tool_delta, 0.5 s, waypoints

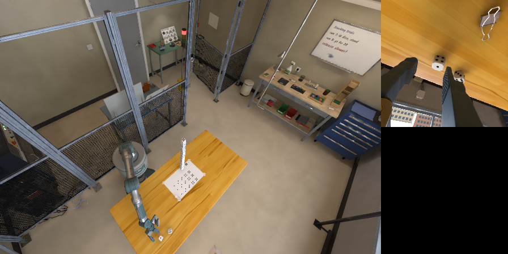R -176 1834 118, 40 88 -24, 51 0 86, 57. Base. Camera 1926, 6 79 61, 100 -8 0

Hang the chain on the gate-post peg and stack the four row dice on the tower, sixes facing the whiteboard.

R498504580500500499500
